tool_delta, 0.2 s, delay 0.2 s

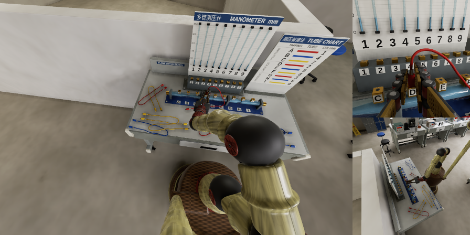R 216 628 563, 36 10 93, 93 -2 -36, 12. Base. Camera 745, 0 87 50, 100 0 0

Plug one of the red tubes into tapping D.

R500500501500496499515 B500500500
